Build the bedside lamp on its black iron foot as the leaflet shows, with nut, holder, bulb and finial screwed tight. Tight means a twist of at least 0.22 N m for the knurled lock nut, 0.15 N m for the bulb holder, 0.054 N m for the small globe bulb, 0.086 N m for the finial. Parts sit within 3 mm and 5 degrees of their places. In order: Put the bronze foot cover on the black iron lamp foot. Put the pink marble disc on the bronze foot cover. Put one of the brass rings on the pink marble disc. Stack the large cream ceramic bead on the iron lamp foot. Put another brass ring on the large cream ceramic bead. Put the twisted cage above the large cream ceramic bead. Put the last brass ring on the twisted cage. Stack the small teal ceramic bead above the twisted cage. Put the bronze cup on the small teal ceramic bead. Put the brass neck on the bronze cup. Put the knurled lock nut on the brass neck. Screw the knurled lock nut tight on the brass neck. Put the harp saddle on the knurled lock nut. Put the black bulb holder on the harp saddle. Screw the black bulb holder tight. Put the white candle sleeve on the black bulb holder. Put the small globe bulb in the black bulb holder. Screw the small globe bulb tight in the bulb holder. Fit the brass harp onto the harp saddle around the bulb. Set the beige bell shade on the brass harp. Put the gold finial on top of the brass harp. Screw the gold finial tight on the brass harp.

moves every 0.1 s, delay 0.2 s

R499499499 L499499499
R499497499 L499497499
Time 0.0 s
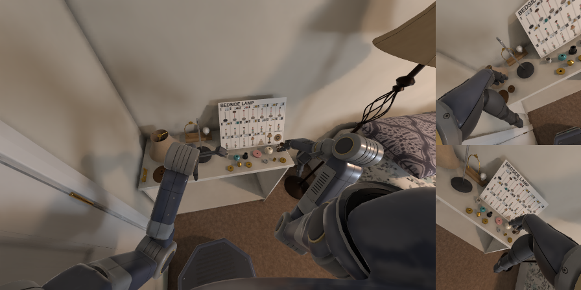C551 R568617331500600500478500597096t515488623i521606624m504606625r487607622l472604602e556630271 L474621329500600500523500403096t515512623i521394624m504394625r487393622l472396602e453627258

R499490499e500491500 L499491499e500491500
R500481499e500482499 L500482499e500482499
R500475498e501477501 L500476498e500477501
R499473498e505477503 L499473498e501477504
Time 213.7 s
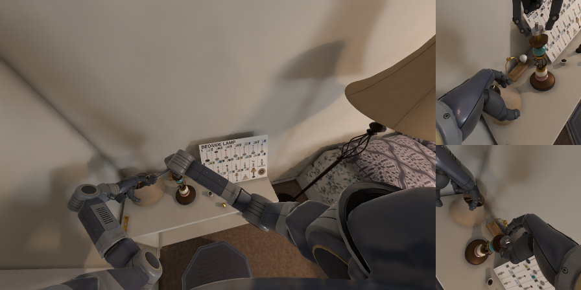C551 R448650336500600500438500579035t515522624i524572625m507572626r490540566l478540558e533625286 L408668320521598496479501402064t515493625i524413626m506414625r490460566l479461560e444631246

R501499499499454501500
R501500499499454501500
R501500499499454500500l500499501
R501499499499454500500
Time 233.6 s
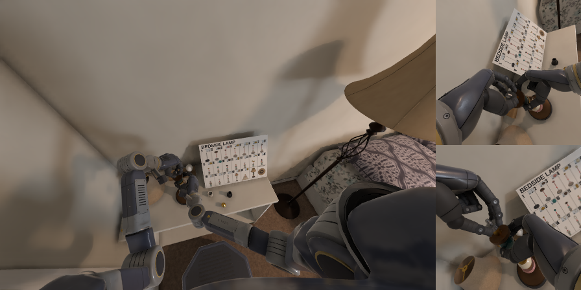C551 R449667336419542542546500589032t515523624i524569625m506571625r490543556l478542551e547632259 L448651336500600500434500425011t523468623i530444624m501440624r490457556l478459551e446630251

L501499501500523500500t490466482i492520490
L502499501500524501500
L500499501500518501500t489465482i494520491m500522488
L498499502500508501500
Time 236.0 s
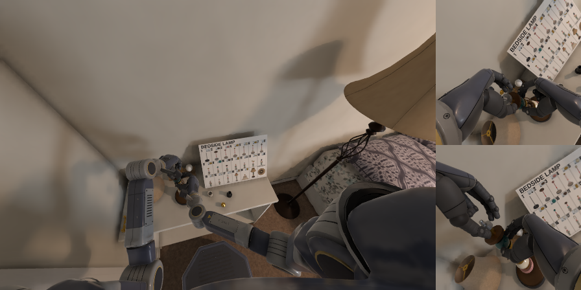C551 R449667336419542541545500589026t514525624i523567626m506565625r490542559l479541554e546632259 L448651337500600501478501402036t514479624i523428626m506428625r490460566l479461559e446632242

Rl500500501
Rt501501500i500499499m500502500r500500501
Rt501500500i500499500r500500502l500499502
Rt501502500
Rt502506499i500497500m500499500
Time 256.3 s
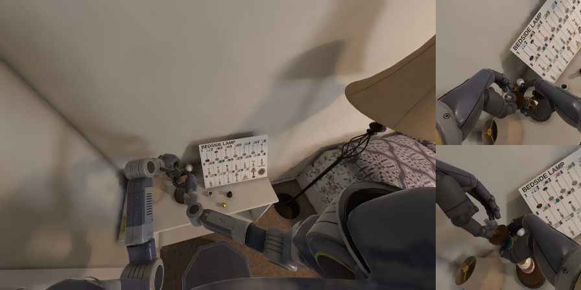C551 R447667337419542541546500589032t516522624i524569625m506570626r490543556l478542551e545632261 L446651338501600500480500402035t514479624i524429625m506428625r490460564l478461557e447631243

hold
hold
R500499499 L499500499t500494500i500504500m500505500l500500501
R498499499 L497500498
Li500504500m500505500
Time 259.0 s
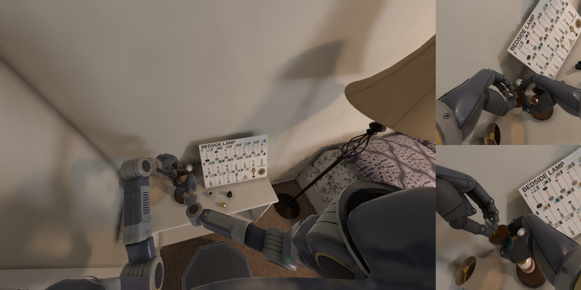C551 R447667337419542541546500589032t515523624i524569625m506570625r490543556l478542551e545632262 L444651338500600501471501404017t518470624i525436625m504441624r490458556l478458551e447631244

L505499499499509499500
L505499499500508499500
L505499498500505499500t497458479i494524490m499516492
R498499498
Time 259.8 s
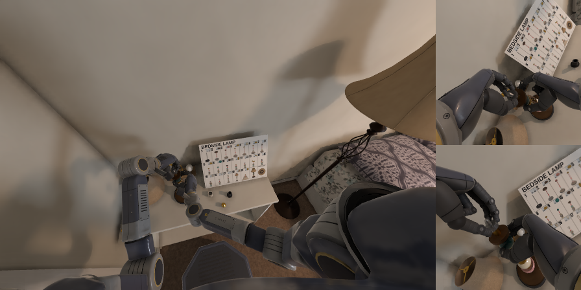C551 R447667337420542542546500589032t515523624i524569625m506570625r490543556l478542551e545632262 L444651338500600501463501407017t521470624i527436625m505441625r489457556l478458551e447631246

Rt500519495m500488496 L504500498500509500500
Rt500520495i499490498 Lt494459478m500515492
Rt500521495m500487496
Rt500521494 L504499498499502499500
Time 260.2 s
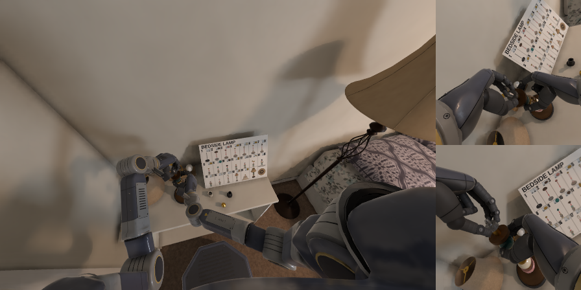C551 R447667337420542542546500589032t515523624i523569625m506570625r490543556l478542551e545632262 L444651338500600501457501410017t522470624i527436625m505441624r489457556l478458551e447631247

hold
Rt500520495m500488496 Lt493459479i493525489
L504499498499505499500
Rt500518496 L504499498499509499500
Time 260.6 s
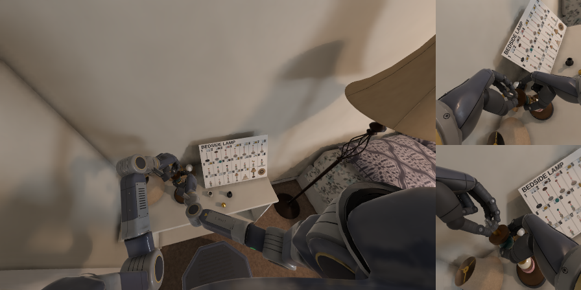C551 R447667337420542542546500589032t516523624i523569625m506570625r490543556l478542551e545632262 L444651338500600501456501410017t521470624i527436625m504441624r489457556l478458551e446631247

L503499498500509500500t492459479
Ri499491498m500489496
Lt490460479
hold
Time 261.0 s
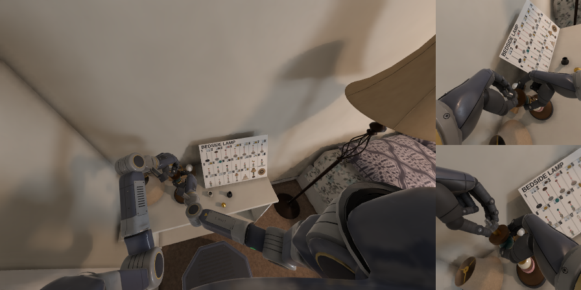C551 R447667337420542542546500589032t515523624i523569625m506570625r490543556l478542551e545632262 L444651338500600501448501414017t521470624i520434625m504442624r489457556l478458551e446630249

Rt499516496i499492498m500490497 Lt492461480
Rt500508498i499496499m500495498 Lt495481494i500513496m501507497
Rt500499500i500501500m500500501 L504499498499501499500t501500500i500500501m500499500
Rt500498500i500502500m500501500 Lt500502500i500498500m500498500
Rt500497500i500503500m500502500 L503500498t500502500i499497500m500497500
R503499496t500496500i500503500m500503499 L503495498t500503499i499496499m500496499e504498505
R512497493t500492500i500509500m500508500r500499502l500499502 L502485498t498508500i500492500m500490500r500502502l500501502
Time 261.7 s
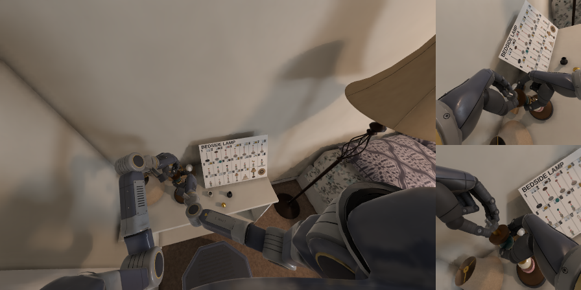C551 R447667337420542542546500589035t516521624i524571625m506572626r490543556l478542551e545632262 L445651338500600501448501415021t521472625i520432626m503440625r489457556l478458551e446630249

R522495489t500490500i500512500m500512500r500499504l500499503 L496477501t496516500i502484500m501479500r500501504
R529494485500500500500i500509500m500509500r500497505l501497504 L489473505t495521500i503478500m502474501r500502507l501502505
R530495489498498496500i500504500m500504500r500499506l501499505 L479484501501497502500t496524500i503474500m502473501l501501503
R528497496496495491500m500499500 L468503491502493504500t498521500i502479499m502478500r500501503
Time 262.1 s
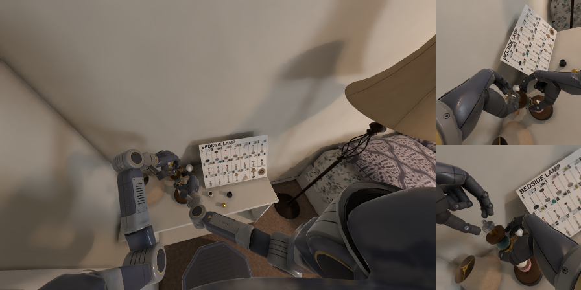C551 R450667335419542541545500589046t515516624i524578626m506578625r490542557l478541552e549632256 L445647338500600501447501415033t520477624i520426626m503433624r490458557l478459552e447629252

R524498501495492487500i500499500r500500504l500500503 L465520481503490505500t499515500i501490499r500500502l501501503
R519498504495491486500 L468530475503488506500r500500502
R517498506495491486500r500500502l500500502 L471534473503488507500
R516499506495491485500 L472534473503488508500r500500502l500500502
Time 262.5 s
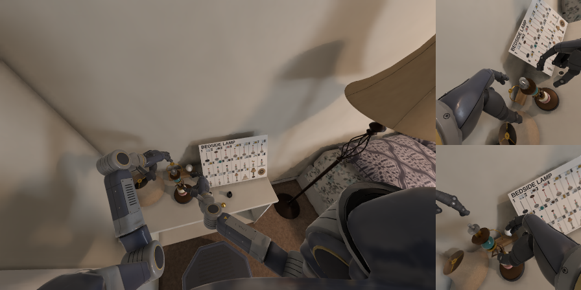C551 R463666332423554533539500592059t515510624i524584626m506583625r490541564l479540557e555631244 L432645335495600503455501411094t516507624i523396625m506399625r490459563l478460556e445630250

R516500506496491485500r500500501 L472534473502489507500t499501500
R515500506496491485500 L472535473502489507500
R515500506497491484500 L472535473502488507500
R515500505497490484500 L472535473501488508500i501500500
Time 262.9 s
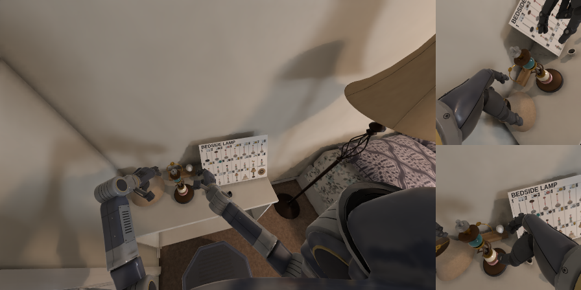C551 R471666334433572519527500596058t515510624i524583626m506583625r490540566l478539559e555631244 L418660324484599505472500404096t516509624i523396625m506397625r490459565l479461559e446632230

R516500505497491484500 L472535473501488508500
R516499505498491484500 L473534474501488507500
R515500505499491485500 L473534474501489507500
R515501506499491485500 L472535474500489508500
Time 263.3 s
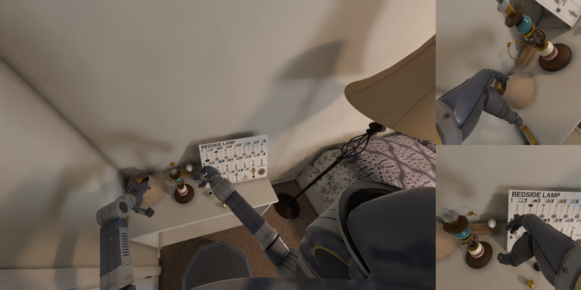C551 R478667337450586506513500599058t515510624i524583626m506583625r490540566l478540559e552631247 L405676313473596503490500400096t515510624i524396625m506397625r490459566l479461560e446630216

R514500506500492485500 L472535474500488508500
R513500504501492486500 L472534474500488508500
R510500502500494490500 L473533477499490507500
R505500500500498496500 L474530483499492505500
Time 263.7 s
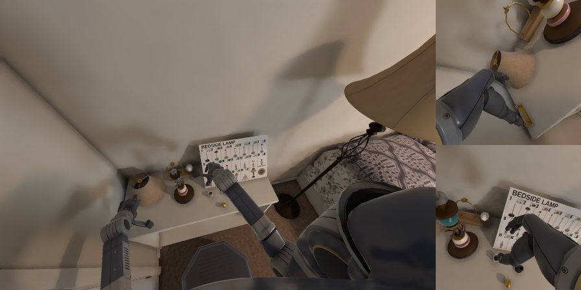C551 R485667339471596500500500600058t515510624i524583626m506583625r490540566l478540559e549632252 L392692301462593498508501400096t515510624i524397625m506397625r490459566l479461560e448629210

L475524492499494503500
L477518499500497502500
L485511502
L494505501
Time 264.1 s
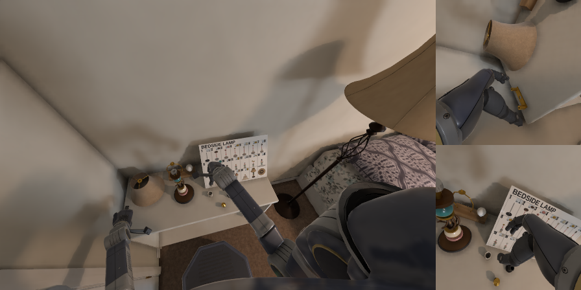C551 R488667340479598499495500600058t515510624i524583626m506583625r490540566l478540559e549632253 L381704294457590491520500402096t515510624i524397625m506397625r490459566l479461560e449630215

hold
hold
hold
hold
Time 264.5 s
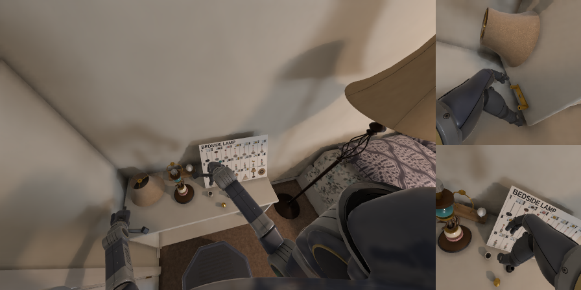C551 R488667340479598499495500600058t515510624i524583626m506583625r490540566l478540559e549632253 L376709294456589491521500402096t515510624i524397625m506397625r490459566l479461560e449631219

L499500500
L495504501
L491508502
L490512503
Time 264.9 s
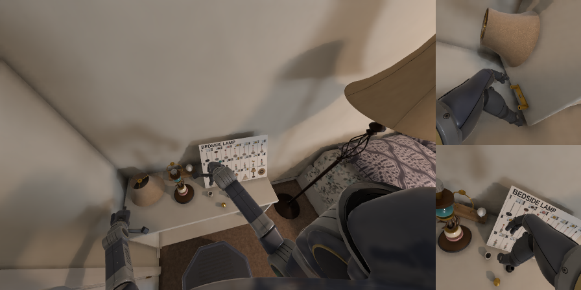C551 R488667340479598499495500600058t515510624i524583626m506583625r490540566l478540559e549632253 L376708294456589491521501402096t515510624i524397625m506397625r490459566l479461560e448631220

L492514502
L495515501
L498514499
L500508499
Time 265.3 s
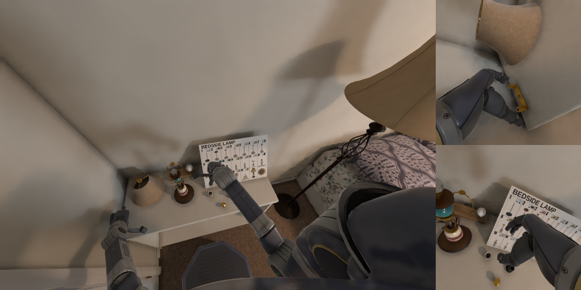C551 R488667340479598499495500600058t515510624i524583626m506583625r490540566l478540559e549632253 L372713296456589491521501402096t515510624i524397625m506397625r490459566l479461560e448632227

L501503499
hold
hold
hold
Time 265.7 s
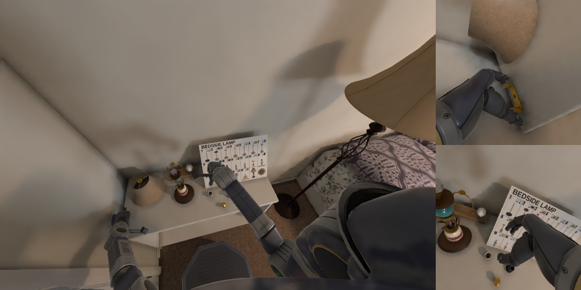C551 R488667340479598499495500600058t515510624i524583626m506583625r490540566l478540559e549632253 L371718296456589491521501402096t515510624i524397625m506397625r490459566l479461560e447632231

L502499500
L503499500
L502499499500499500500
hold
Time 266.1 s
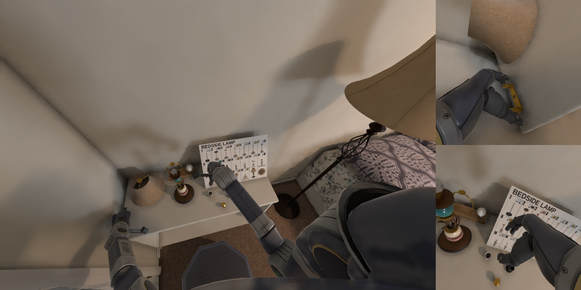C551 R488667340479598499495500600058t515510624i524583626m506583625r490540566l478540559e549632253 L371718296456589491521501402096t515510624i524397625m506397625r490459566l479461560e447632231

hold
hold
Lt500494500i500504500m501505500
Li500504500
Lt500494500i500503500m500505500
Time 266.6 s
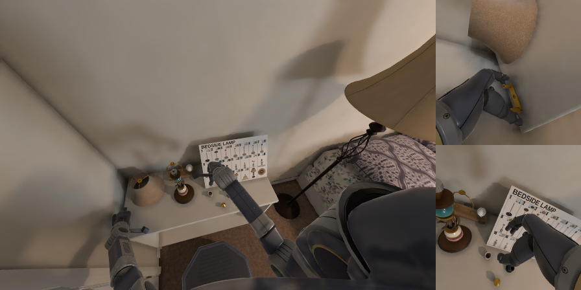C551 R488667340479598499495500600058t515510624i524583626m506583625r490540566l478540559e549632253 L372718296456589490522501403096t515510624i524397625m506397625r490459566l479461560e447632230

Lt500495500i500499499m500505500
Lt500494500i500497498m500505500
Lt500494500i500494498m500505500
Lt500494500i500491497m500505500
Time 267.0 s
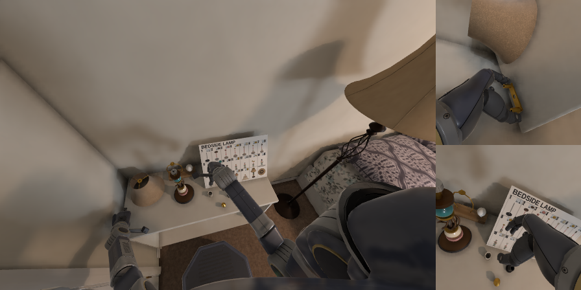C551 R488667340479598499495500600058t515510624i524583626m506583625r490540566l478540559e549632253 L372718296456589490522501402082t515501624i523405627m506404625r490459566l479461560e447632230

Lt500499500m500501500
Lt500495500i500495498m500502500
Lt500490501i500499500m500504500r500500498l500500498
Lt500487500i500501500m500506500r500500497l501500497
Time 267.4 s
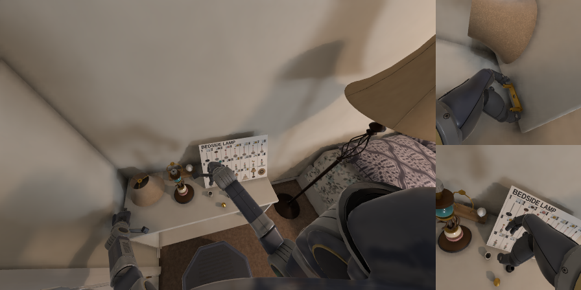C551 R488667340479598499495500600058t515510624i524583626m506583625r490540566l478540559e549632253 L372718296456589490522500403079t515498624i523402627m506407625r490459566l479461560e447632230

Lm500507500
L501496500t500491500i500505501m500506500r500500497l501499497
L501491500t500491499i500506500m500507499r500500497
L501482499i500506500m500506500l500500498
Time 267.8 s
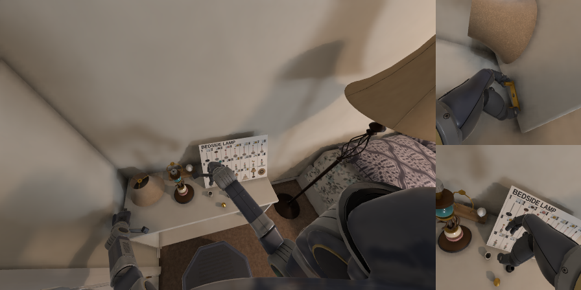C551 R488667340479598499495500600058t515510624i524583626m506583625r490540566l478540559e549632253 L372718296456589490522500403064t515486624i523402627m506412625r490459563l479461557e447632230

L502473499500501500500t500499500i500498498m500505500r500500505l500501504
L509467502500504500500t500499501i501498499m500504501
L511476502500505500500i500500499m500505500
Li500504500m500505500r500500501
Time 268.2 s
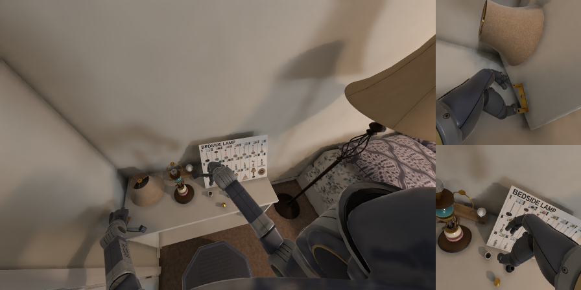C551 R488667340479598499495500600058t515510624i524583626m506583625r490540566l478540559e549632253 L372709296456589491521500402053t515481624i523406626m506419625r490460563l479461557e448632225

Lt500497500m500505500
L500500500t500497500i500504500m500505500
Lt500497500i500504500m500505500
L501499499t500497500i500504500m500505500
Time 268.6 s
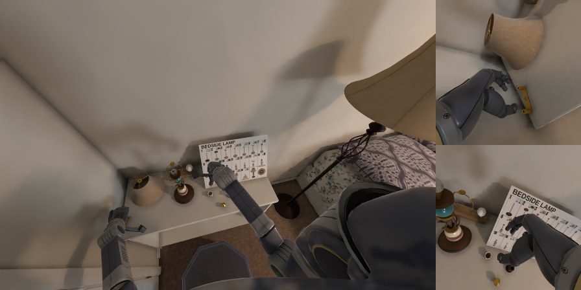C551 R488667340479598499495500600058t515510624i524583626m506583625r490540566l478540559e549632253 L375705297455589492517500401047t515479625i523409626m506425625r490460566l479461559e448631220

L500500500500501500500i500509500
L497504505500505498500i500511500
L495509511500510496500i500511500
L495513515500513495500i500512500
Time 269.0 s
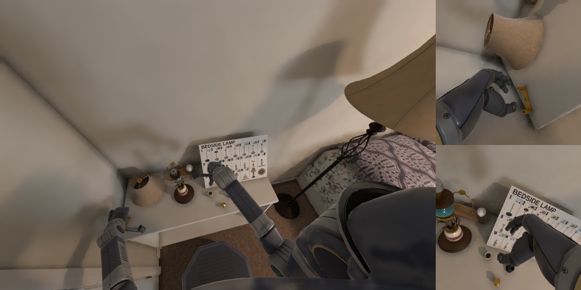C551 R488667340479598499495500600058t515510624i524583626m506583625r490540566l478540559e549632253 L374705297456589493515500401037t515476625i523417626m506431625r490460566l479461559e448631220

L495514516500512495500t500495499i500501500m500502500
L497514511501508497500t499500500i501500500m500501500
L499514504500504499500i500503500m500499500
L500514499500502500500t500502500m500499500
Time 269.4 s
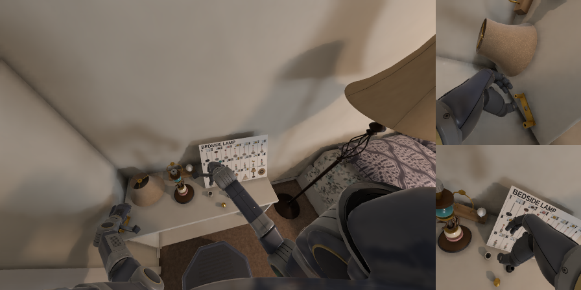C551 R488667340479598499495500600058t515510624i524583626m506583625r490540566l478540559e549632253 L372711304462592500499500400029t515473624i523427626m506432625r490460566l479461559e447632236

L500512499t500501500
L501508499
hold
hold
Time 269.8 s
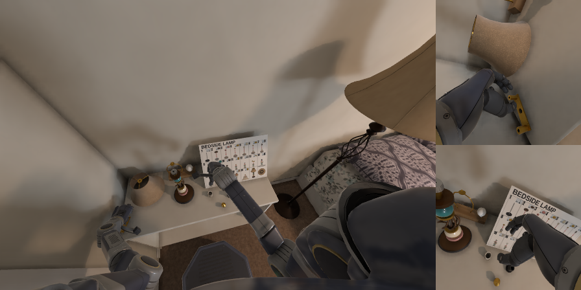C551 R488667340479598499495500600058t515510624i524583626m506583625r490540566l478540559e549632253 L372717305463593502496500400029t515475624i523431626m506431625r490460566l479461559e445631244

L500500499
hold
hold
L501499499t500498500i500503500m500502500
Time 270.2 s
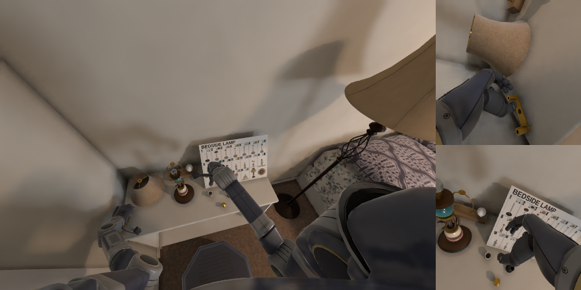C551 R488667340479598499495500600058t515510624i524583626m506583625r490540566l478540559e549632253 L372718305462593502496500400029t515475624i523431626m506431625r490460566l479461559e445631244

Lt500495500i500506500m500505500
Li500506500
Lt500495500i500506500m500505500
Lt500496500i500506500m500505500
Lt500496500i500506500m500505500
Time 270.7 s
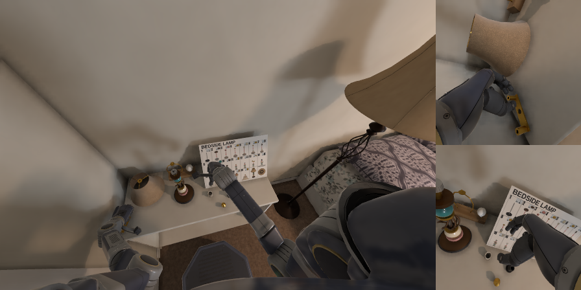C551 R488667340479598499495500600058t515510624i524583626m506583625r490540566l478540559e549632253 L372718305462593502496500400021t515471624i523436626m506435625r490460566l479461559e445631244

Lt500495500i500507500m500505500
Lt500495500i500507500m500505500
Lt500495500i500507499m500505500
Lt500500499m500505500
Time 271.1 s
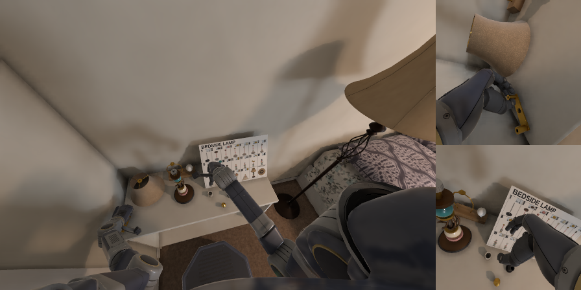C551 R488667340479598499495500600058t515510624i524583626m506583625r490540566l478540559e549632253 L372718305462593502496500400012t515467625i524442626m506440625r490460566l479461559e445631244

Lt500495499m500502499
Lt501490497i499503499m500503498r500500497l500499498
Lt501488497l501500497
L505500500500497500500t501489497i499504499m500505498r500500497
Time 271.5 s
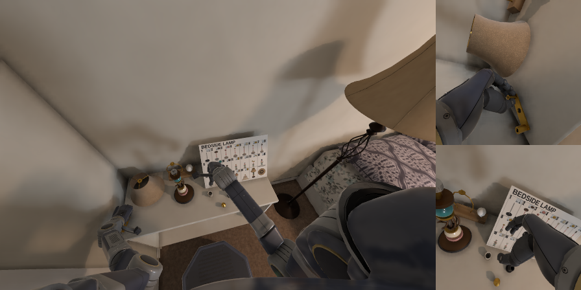C551 R488667340479598499495500600058t515510624i524583626m506583625r490540566l478540559e549632253 L372718305462593502496500400005t515466625i524448626m506444626r490460566l479461559e445631244

L510500501500492500500r500500497l501499498
L514500502500489500500m499506497l501500498
L515500502500488500500r500500497l500500498
L516499503500488500500r500500497l500500498
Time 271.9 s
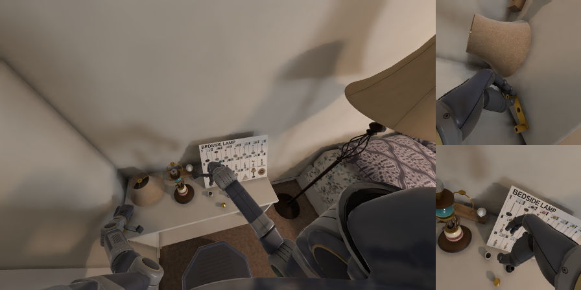C551 R488667340479598499495500600058t515510624i524583626m506583625r490540566l478540559e549632253 L374718305462593499502500400003t515464625i524449626m507443626r490460562l479461556e446632241

L516499504500488500500
L514499504500489500500i499502499r500499497l500499498e507500495
L513499503501489500500e509499500
L511499502501491500500e507499501
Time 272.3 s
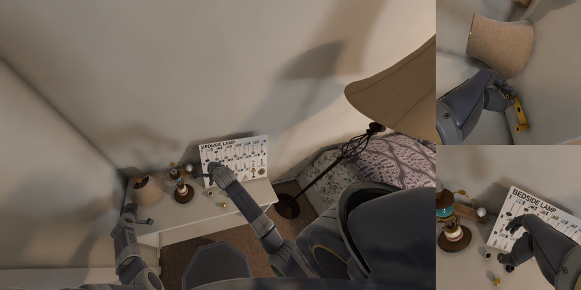C551 R488667340479598499495500600058t515510624i524583626m506583625r490540566l478540559e549632253 L379718306463593493518499402002t515463624i524449625m506443625r490460559l479460554e448632235

L507499501500495500500m500506497r500499499l500499499e504499502
hold
hold
Lr499499499l500499499
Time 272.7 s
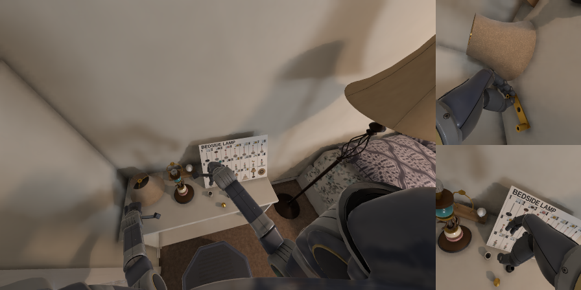C551 R488667340479598499495500600058t515510624i524583626m506583625r490540566l478540559e549632253 L384718307464593488532500405002t515463624i523449625m506443625r490459557l478459552e451632234

L501499500
hold
hold
hold
L501500499500499500500t500496499i500501500m500503499
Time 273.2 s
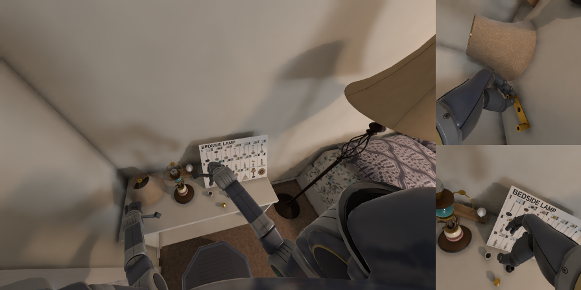C551 R488668340479598499495500600058t515510624i524583626m506583625r490540566l478540559e549632253 L385718307464593488532500405002t515463624i524449625m506443625r489458556l478458551e451632235

Lt500501500i500499500m500499500
L501499499t500502500i500498500m500498500
Lt500503500i500497500m500497500
Lt500504500i500496500m500497500
Lt500508500i500487500m500492500r500501502l500501502
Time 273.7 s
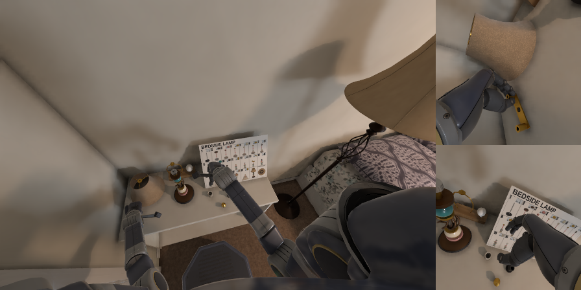C551 R488668340479598499495500600058t515510624i524583626m506583625r490540566l478540559e549632253 L385718307465593487533500406005t515465625i524448626m506441626r489458556l478458551e452632235

L501494498t500515500i500483500m500485500r500501504l500501503
L501488499t500521500i500479500m500478500r501503505l501502506
L500484500t500525500i500473500m500475500r500501506l501501503
L500483499t500527500i500471500m500474500r500500504l501502503e475500475
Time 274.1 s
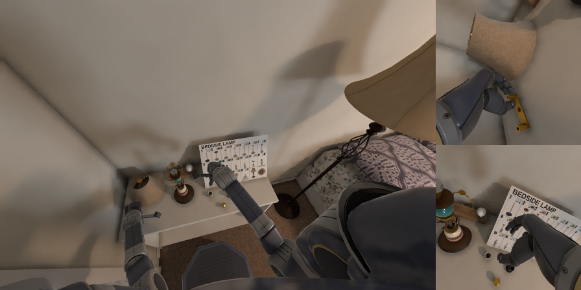C551 R488668340479598499495500600058t515510624i524583626m506583625r490540566l478540559e549632253 L385717307465593487533500406023t515473625i524437625m506433626r490459558l478459553e451632233

L501483499t501521499i500477500m500479499r500499503l501501503e474499476
L501484498t500514499r500500502e481498483
L501485499i500494499r500500502e488498488
L501486499l500500501e492498492
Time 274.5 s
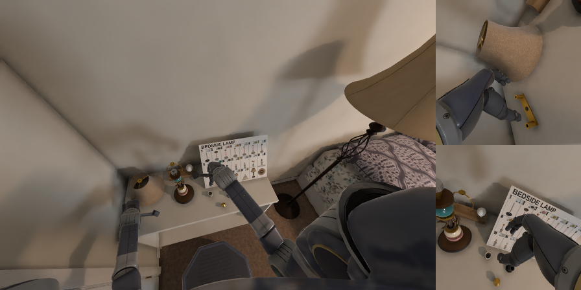C551 R488667340479598499495500600058t515510624i524583626m506583625r490540566l478540559e549632253 L385710307464593487533500406087t515504625i524403626m506402626r490460564l479461557e442632224

Lt500501500r500500501l500500501
L501497499
hold
hold
